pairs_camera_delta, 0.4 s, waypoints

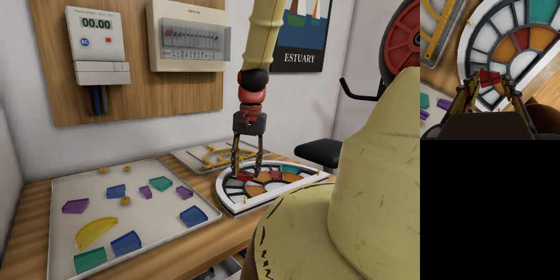R 114 91 695, -2 95 30, 94 12 -33, 52. Base. Camera 361, 0 -96 -30

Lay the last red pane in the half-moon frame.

position x=+28 y=+15 z=+8 rotation rx=-0.1 ry=+0.3 rz=-1.0 grip=-5 | base forward=+0 left=+0 turn_left=+0.0
